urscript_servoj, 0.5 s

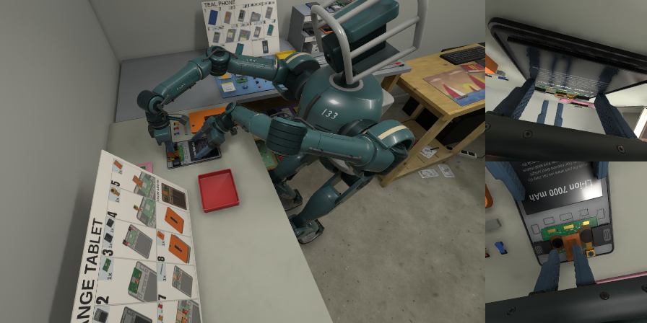R joints 105 24 -108 57 -71 89 -140, 593 -198 888, -3 1 -100, 17 99 0, 20. L joints 112 -16 -114 85 -120 67 -74, 500 -170 873, 76 -12 -64, 15 99 0, 86. Torso joints 254. Base. Camera 571 426 1516, -25 -56 -79, -91 42 -1
servoj([1.8328, 0.4167, -1.8799, 0.9961, -1.2386, 1.5593, -2.4370]) # right
rq_move(209) # right
servoj([1.9490, -0.2775, -1.9963, 1.4851, -2.0877, 1.1732, -1.2908]) # left
rq_move(55) # left
set_torso([0.254])
set_base([0.000, 0.000, 0.0000])

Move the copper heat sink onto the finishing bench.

servoj([1.8154, 0.3947, -1.8777, 0.9887, -1.2504, 1.5329, -2.4223]) # right
servoj([1.9317, -0.2803, -2.0045, 1.4748, -2.0767, 1.1601, -1.3007]) # left
set_base([0.000, 0.000, -0.0001])
